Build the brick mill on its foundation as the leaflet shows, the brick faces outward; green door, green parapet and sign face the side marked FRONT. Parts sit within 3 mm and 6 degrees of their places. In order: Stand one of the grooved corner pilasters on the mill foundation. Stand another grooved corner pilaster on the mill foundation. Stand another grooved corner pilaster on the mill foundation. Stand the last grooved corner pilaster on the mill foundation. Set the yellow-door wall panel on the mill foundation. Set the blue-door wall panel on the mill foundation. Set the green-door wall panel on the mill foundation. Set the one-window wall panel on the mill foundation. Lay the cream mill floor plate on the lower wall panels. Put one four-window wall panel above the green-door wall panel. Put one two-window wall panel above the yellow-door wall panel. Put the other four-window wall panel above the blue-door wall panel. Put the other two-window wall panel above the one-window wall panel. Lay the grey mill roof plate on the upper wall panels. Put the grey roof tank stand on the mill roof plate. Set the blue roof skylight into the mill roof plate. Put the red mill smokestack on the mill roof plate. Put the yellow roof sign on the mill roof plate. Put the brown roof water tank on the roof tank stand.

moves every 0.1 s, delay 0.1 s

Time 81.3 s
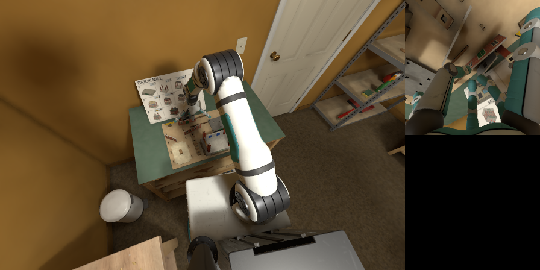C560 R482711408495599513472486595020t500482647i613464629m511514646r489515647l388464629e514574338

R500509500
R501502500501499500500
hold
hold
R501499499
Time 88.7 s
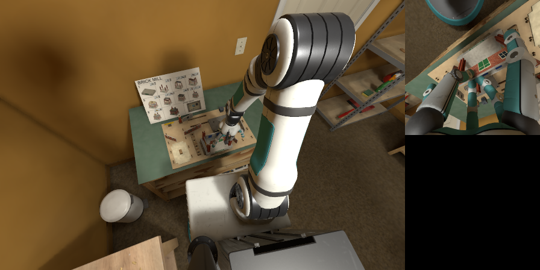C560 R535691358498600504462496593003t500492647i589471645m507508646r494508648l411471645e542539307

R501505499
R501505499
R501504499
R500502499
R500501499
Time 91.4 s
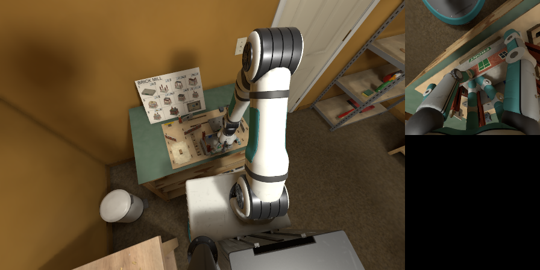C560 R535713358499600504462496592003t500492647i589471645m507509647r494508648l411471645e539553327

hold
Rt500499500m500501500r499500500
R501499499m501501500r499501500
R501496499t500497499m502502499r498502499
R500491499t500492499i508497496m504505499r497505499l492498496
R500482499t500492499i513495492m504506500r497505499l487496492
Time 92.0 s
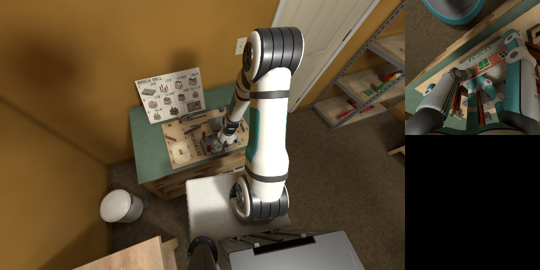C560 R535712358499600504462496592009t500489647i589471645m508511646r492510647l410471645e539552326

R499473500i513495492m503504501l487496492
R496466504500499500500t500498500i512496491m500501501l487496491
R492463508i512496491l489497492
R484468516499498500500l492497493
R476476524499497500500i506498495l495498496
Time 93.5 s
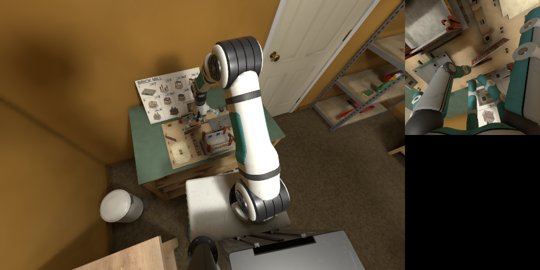C560 R493701398500600501448499586020t500482646i613463629m511515647r489515647l388464630e519565333

R467520534500496501500
R469520531500496501500
R475518525
R482516518501498500500
R490512510
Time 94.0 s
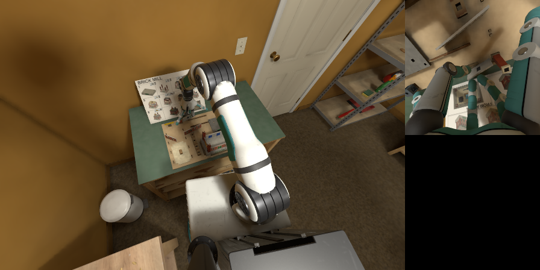C560 R477711413500600500443500582020t500482646i613463629m511515647r489515647l388464630e511585342

R496508504
hold
R501500499
hold
hold
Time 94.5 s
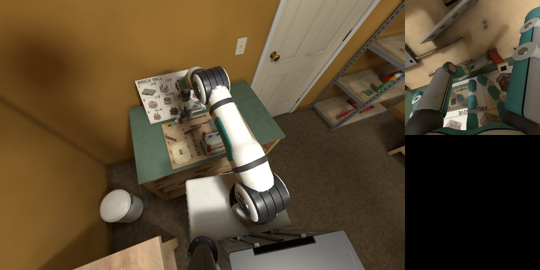C560 R474715415500600501442500582020t500482646i613463629m511515647r489515647l388464630e510588343

R502502499
R502506499
R501511499
R501513499
R501511500
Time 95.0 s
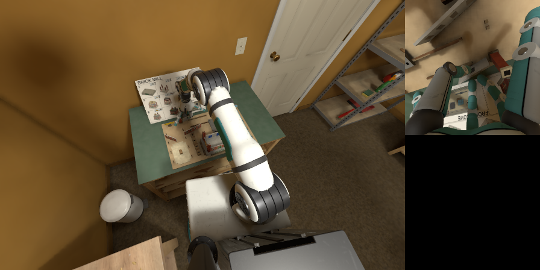C560 R475719415500600500442500582020t500482646i613463629m511515647r489515647l388464630e509591344

R501508500
hold
hold
hold
R501499499
Rt500501500m499498500r501498500
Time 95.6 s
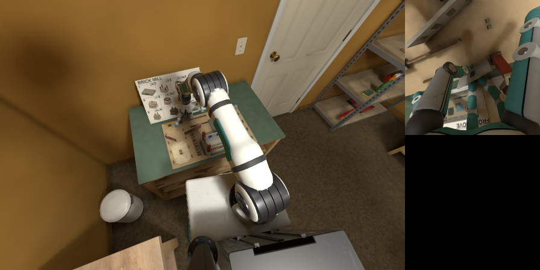C560 R475722415500600501442500582020t500482646i613463629m511515647r489515647l388464630e509593344

Rt500505500m497495500r503496500
Rm497495500r503496500
Rt500505500m496495499r504495499
Rt500505500m496495499r504495499
Rt500505500m496495500r503496500
Rt500505500m496495501r503496500
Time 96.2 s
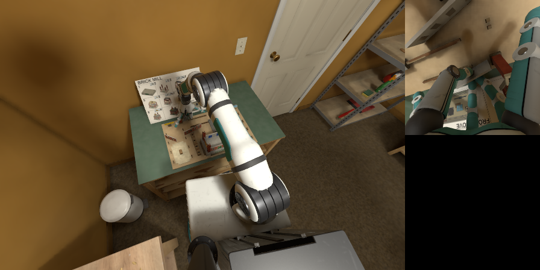C560 R475722415500600501442500582006t500489647i613463629m507508647r493509647l388464630e509593344

Rt500500499m498498500r505495502
Rt500503498m497497497r505495500
Rt500506496i498501502m495494494r505495494l503501502
Rt500509495i494502505m493493494r506494491l506502505
Ri493503506l506502505
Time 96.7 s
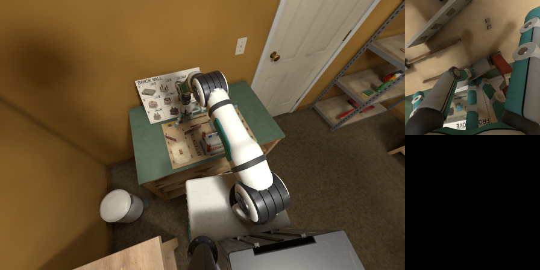C560 R475722415500600501442500582002t500490646i612464630m506506647r494507649l390464631e509593344

Ri494502505l506502505
Ri494502505m494493495r506494495l506502505
Ri494502505l506502504
R501498499i494502504l506502504
R501495499t500507497l507502504
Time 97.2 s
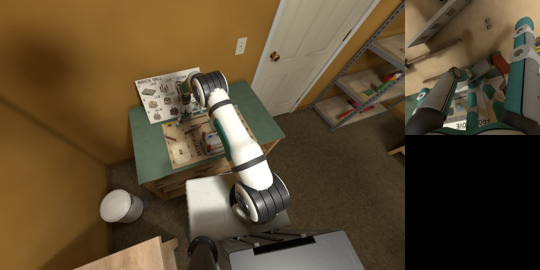C560 R475722415500600501442500582002t500491646i602467638m506506647r494507647l399467638e509593344

R501490499l507502504
R501481499i495501503l507502504
R501474499t500507496i494502503l507502503
R501467499
R502464499
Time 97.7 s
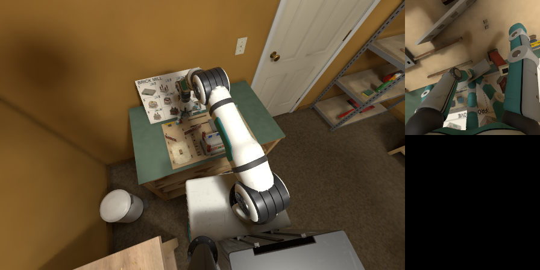C560 R475713415500600501442499582002t500491646i594469643m506506647r494507647l409470644e510586342

R505464497500503500500i496501502l501500501
R511469492499507500500
R519475487499514500500
R527480481500521500500
R535485476500528500500
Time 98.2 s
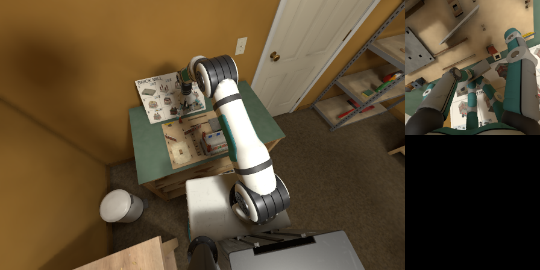C560 R480697411500600500455500590002t500491646i590471645m506506647r494507647l411471645e516571336

R540489472500532500500
R543491471499533500500
R543491470499533500500
R542491470500533500500
R542491470500533500500
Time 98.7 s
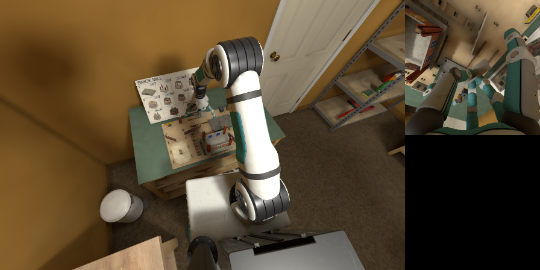C560 R502692398500600500513500599002t500491646i589471645m506506647r494507647l411471645e527556328

R542491471499533500500
R543492471499533500500
R543492471500533500500
R542491470500533500500
R540492471499532499500
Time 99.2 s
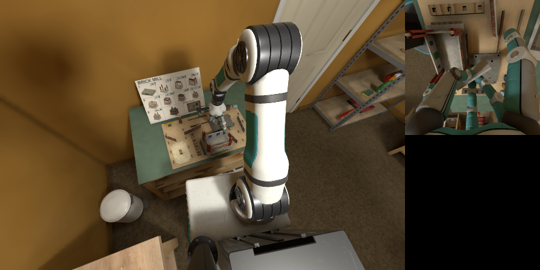C560 R524688383499600501568500573002t500491646i589471645m506506647r494507647l411471645e538546317

R537495474499530499500
R530499479499524500500
R522503484500517500500
R513505491500510499500
R506504496
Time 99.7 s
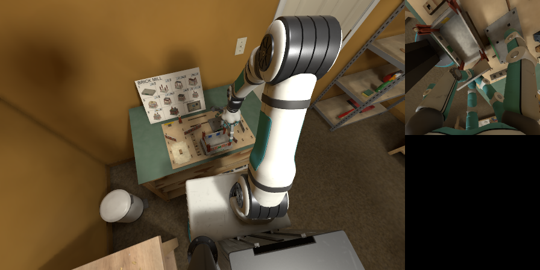C560 R540688373499600501593500537002t500491646i589471645m506506647r494507647l411471645e543542313

R502503498500501500500
R501501498500500500500
hold
hold
hold
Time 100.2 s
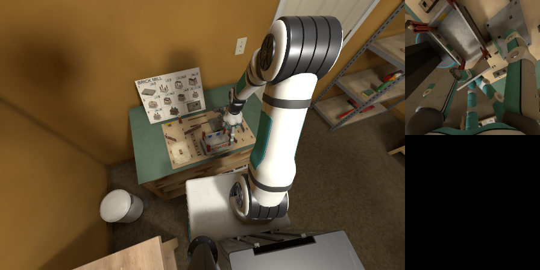C560 R541689372500600500594500535002t500491646i589471645m506506647r494507647l411471645e544543313

R501500499501501500500
R501501499502501500500
R501501499503502501500
R502502499504502501500
R502502499504502501500t500506496m494492494
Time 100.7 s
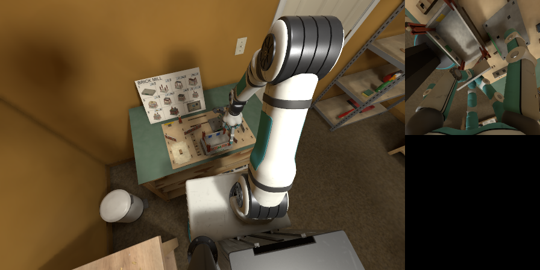C560 R541690372499600504594499533002t500491646i589471645m506506647r494507647l411471645e544542313

hold
R501501499501501500500
R501502499
R501503499
R501503499
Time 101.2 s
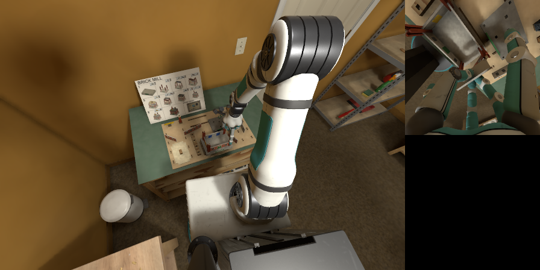C560 R541691372499600506595499531002t500491646i589471645m506506647r494507647l411471645e544543313

R501503499
R501504499
R501504499
R500504499
R500504499
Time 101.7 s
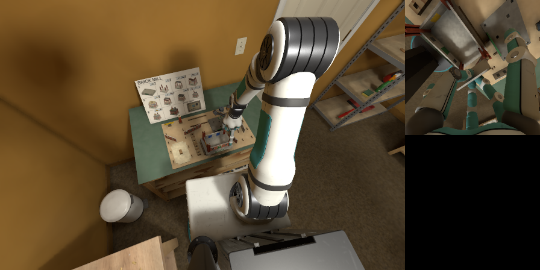C560 R541694372499600506595499531002t500491646i589471645m506506647r494507647l411471645e544544315

R501504499
R501503499
hold
R501500499
hold
hold
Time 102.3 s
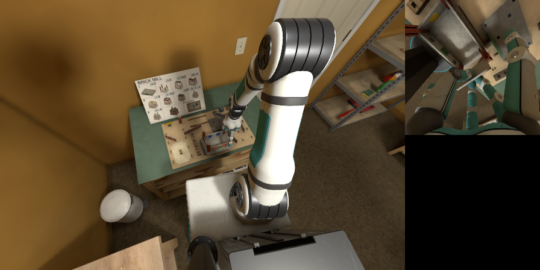C560 R541695372499600506595499531002t500491646i589471645m506506647r494507647l411471645e544545317

hold
R501502499
R501505499
R500509500
R500513500
R501518499
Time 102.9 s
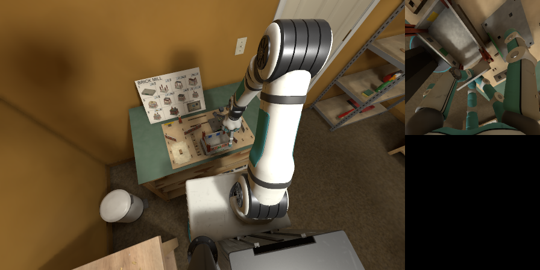C560 R541698372499600506595499531002t500491646i589471645m506506647r494507647l411471645e544547320

R501521498
R501521499500500500500
R501520499
R501519499
R501516499500501500500
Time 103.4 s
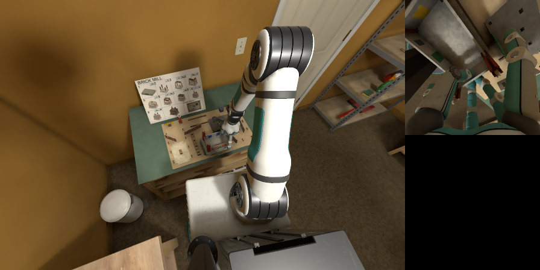C560 R541710372499600506595499531002t500491646i589471645m506506647r494507647l411471645e543554329

R501511499
R501507499500500500500
R500504499
hold
R501500500
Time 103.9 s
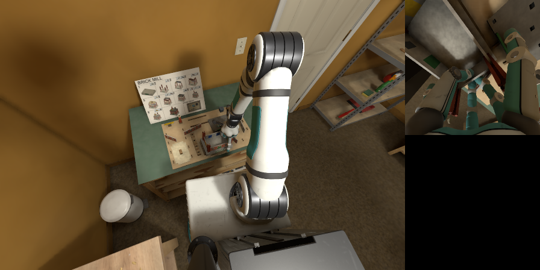C560 R541715372499600505595499531002t500491646i589471645m506506647r494507647l411471645e543557332

hold
hold
Rt500506498m493491494
Rt500504498m495494496r504495497
R500499499t500502499m498498499r501499499
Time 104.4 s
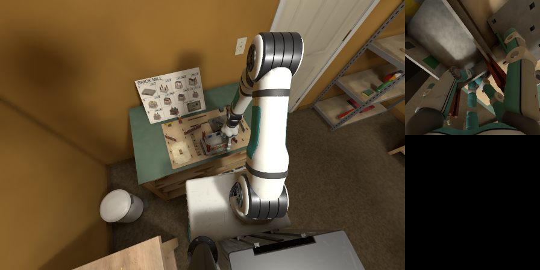C560 R541715372499600506595499531002t500491647i589471645m506506647r494507647l411471645e543557332

Rt500500499m500501500r500501500
R501499499t500499500
Rm501500499r500501499
Rt500499499m501501499r500501499
R501498499t500497499m502502499r499502499
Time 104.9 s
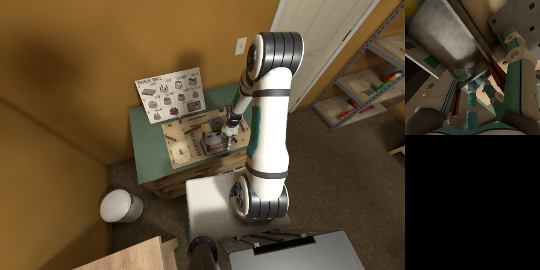C560 R541715372499600506595499531006t500489647i589471645m507508647r492509647l411471645e543557332

R501495499t500492500i508498496m504506500r497505500l492498496
R500491499t500490500i513496492m505509500r495508500l487496492
R500483499500499500500t500489500i518494488m506510500r494509500l484495490
R499474499500497500500t500493500i513496491m505508500r495508500l487496491
R495466497500493500500i510497492l490497493
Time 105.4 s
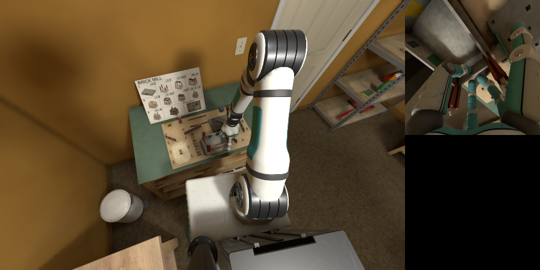C560 R541709372499600506595499532027t500477646i604466636m513517646r487517646l397466637e543552326

R490463496500487499500i506498495l493498494
R482467494499477498500m500501500l495499496
R475474492499468498500i502499498l498499498
R469484491499461499500l497499497
R466491490499457499500
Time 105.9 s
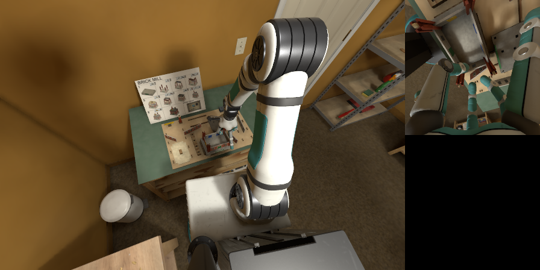C560 R532693369500600505575497566034t500475646i612463630m515520646r485520646l388464630e539543314

R464495489499455498500
R464496488499454498500
R464497488499454499500
R465498489499454500500
R465498489499454500500
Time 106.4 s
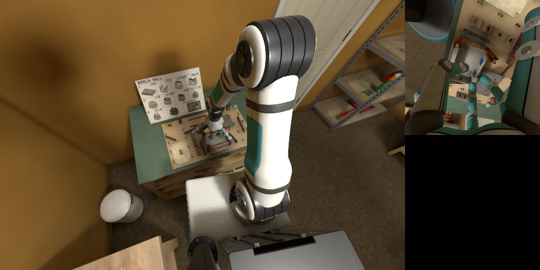C560 R512691363500600503500497600034t500475646i612463629m515520646r485521646l389464631e530542310

R465499489500454499500
R464500489500454499500
R464502489499454500500
R465507489499454500500
R466513489499455500500
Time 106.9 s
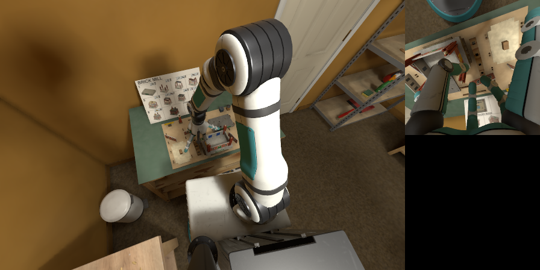C560 R493692357500600502424499566034t500475646i612463629m515520646r485521646l389464631e521544309

R466522489499455500500
R467530489499456500500
R468537490500459500500
R470540491500462501500
R477536492500469501500
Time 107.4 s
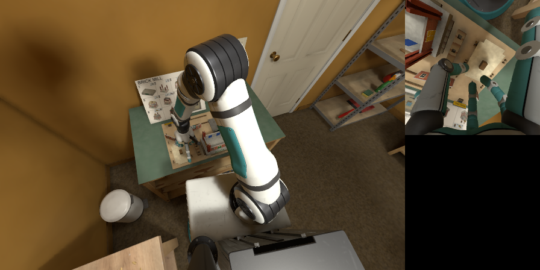C560 R475707351500600501400500491034t500475646i612463629m515520646r485521646l389464631e505556315

R484529494500477501500
R491520496500486501500
R496512497500494500500
hold
R501500499500500501500
